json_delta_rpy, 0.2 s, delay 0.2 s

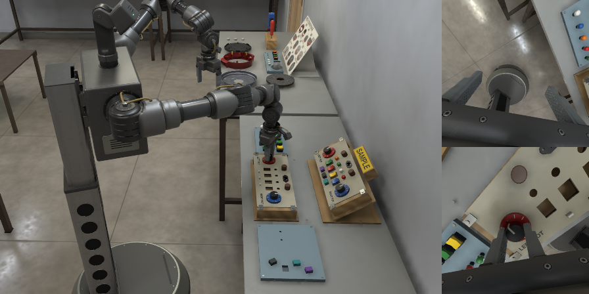R 639 -75 74, 1 0 -100, -76 -64 0, 29. L 482 283 269, 0 0 -100, 47 -88 0, 110. Camera 1 -1415 1069, 25 80 -54, 95 -30 0

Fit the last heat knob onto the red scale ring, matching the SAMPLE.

{"right": {"position": {"x": 0.0, "y": -0.1, "z": 0.0}, "grip": 0.40}}
